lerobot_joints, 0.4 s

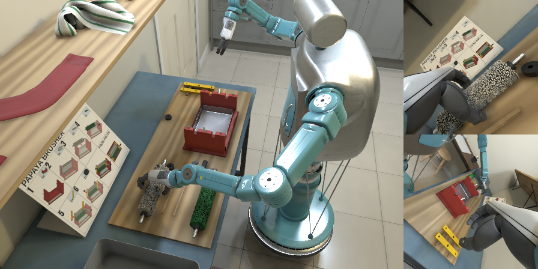R joints 34 60 4 118 96 -93 -50, 425 -327 242, 30 -5 -95, 18 98 0, 35, tips 15 22 125, 21 72 125, 4 72 125. L joints 67 56 -80 83 29 -24 55, 642 339 46, 34 -4 -94, -93 13 -34, 70, tips 15 -4 124, 21 -89 125, 4 -89 125. Torso joints 299. Base. Camera 366 1063 1086, 8 -70 -71, -100 -10 -2
{"right_j1.pos": 33.7, "right_j2.pos": 60.4, "right_j3.pos": 3.8, "right_j4.pos": 117.6, "right_j5.pos": 95.6, "right_j6.pos": -92.7, "right_j7.pos": -49.8, "right_grip.pos": 36, "right_thumb_x.pos": 15.4, "right_thumb_y.pos": 22.0, "right_thumb_z.pos": 124.6, "right_index_x.pos": 21.1, "right_index_y.pos": 71.9, "right_index_z.pos": 125.1, "right_middle_x.pos": 4.2, "right_middle_y.pos": 71.9, "right_middle_z.pos": 124.9, "left_j1.pos": 67.2, "left_j2.pos": 56.0, "left_j3.pos": -80.5, "left_j4.pos": 83.1, "left_j5.pos": 28.7, "left_j6.pos": -23.8, "left_j7.pos": 55.0, "left_grip.pos": 73, "left_thumb_x.pos": 15.1, "left_thumb_y.pos": -4.4, "left_thumb_z.pos": 124.2, "left_index_x.pos": 21.2, "left_index_y.pos": -89.3, "left_index_z.pos": 125.4, "left_middle_x.pos": 3.7, "left_middle_y.pos": -89.2, "left_middle_z.pos": 125.4, "t1.pos": 299.2, "forward.pos": 0.0, "left.pos": 0.0, "turn_left.pos": 0.0}

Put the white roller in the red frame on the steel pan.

{"right_j1.pos": 33.7, "right_j2.pos": 60.4, "right_j3.pos": 3.7, "right_j4.pos": 117.6, "right_j5.pos": 95.6, "right_j6.pos": -92.7, "right_j7.pos": -49.8, "right_grip.pos": 37, "right_thumb_x.pos": 15.6, "right_thumb_y.pos": 21.7, "right_thumb_z.pos": 124.6, "right_index_x.pos": 21.1, "right_index_y.pos": 71.6, "right_index_z.pos": 125.9, "right_middle_x.pos": 4.2, "right_middle_y.pos": 72.1, "right_middle_z.pos": 125.0, "left_j1.pos": 66.5, "left_j2.pos": 55.2, "left_j3.pos": -80.2, "left_j4.pos": 81.8, "left_j5.pos": 28.1, "left_j6.pos": -23.1, "left_j7.pos": 55.1, "left_grip.pos": 68, "left_thumb_x.pos": 15.0, "left_thumb_y.pos": -8.1, "left_thumb_z.pos": 124.2, "left_index_x.pos": 21.2, "left_index_y.pos": -86.3, "left_index_z.pos": 125.4, "left_middle_x.pos": 3.7, "left_middle_y.pos": -86.2, "left_middle_z.pos": 125.5, "t1.pos": 299.2, "forward.pos": 0.1, "left.pos": 0.2, "turn_left.pos": 0.0}
